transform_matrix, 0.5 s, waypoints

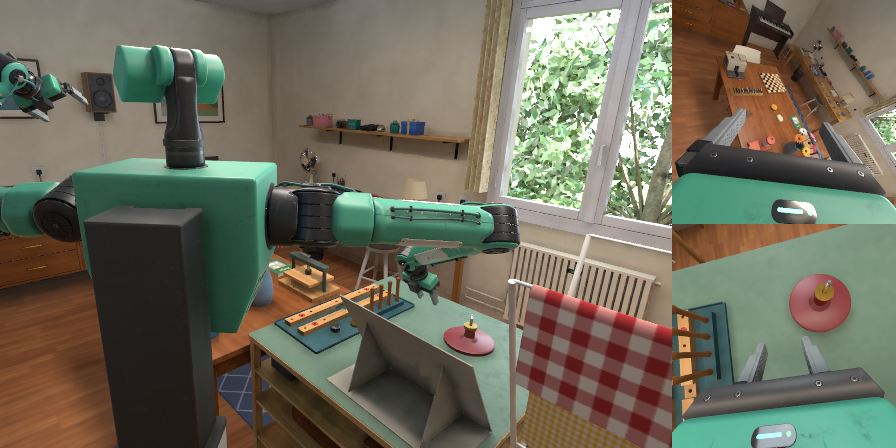R 524 -595 168, 36 -38 -85, -73 -68 -1, 51. L 467 514 746, 90 0 -44, 19 -89 41, 110. Base. Camera -722 -315 786, 96 3 -29, 4 -100 3
right matrix: 0.575 -0.732 0.364 0.524 -0.624 -0.681 -0.383 -0.595 0.528 -0.007 -0.849 0.168; gripper: 0.051
left matrix: 0.390 0.195 0.900 0.467 0.454 -0.891 -0.004 0.514 0.801 0.410 -0.436 0.746; gripper: 0.110
base: 0.000 0.000 0.000

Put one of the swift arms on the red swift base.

right matrix: 0.549 -0.716 0.431 0.596 -0.571 -0.698 -0.432 -0.414 0.610 -0.008 -0.792 0.125
left matrix: 0.389 0.194 0.901 0.467 0.454 -0.891 -0.004 0.515 0.802 0.411 -0.434 0.746
